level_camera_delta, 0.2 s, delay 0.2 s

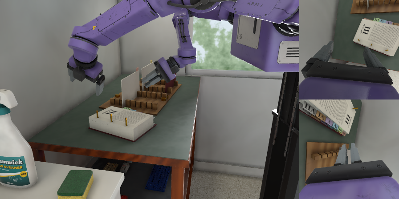R -19 280 1007, -84 54 -6, -52 -83 -21, 15. L -223 227 809, -21 76 62, 87 44 -24, 94. Base. Camera 436, 0 34 94, 100 1 0

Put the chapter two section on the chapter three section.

R495455625513536460500 L500500501500500500500 B500500500
